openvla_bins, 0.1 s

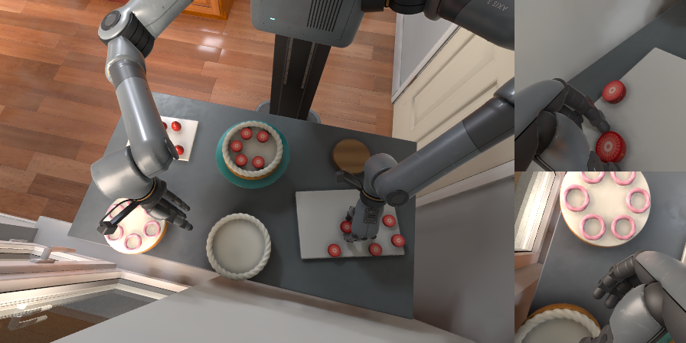R -180 121 620, 62 60 51, -56 -11 82, 46, tips 17 16 123, 26 78 125, 6 78 125, -15 78 121. L 269 163 753, 1 33 94, 8 -94 33, 21, tips 17 -19 124, 26 -70 126, 6 -44 74, -13 -40 67. Base. Camera 1614, 0 -33 -95

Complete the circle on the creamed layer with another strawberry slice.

128 128 128 128 128 128 121 128 128 128 128 128 128 128 128 128 128 128 128 128 128 128 128 128 128 42 128 128 128 128 128 128 128 128 128 128 128 128 128 128 128
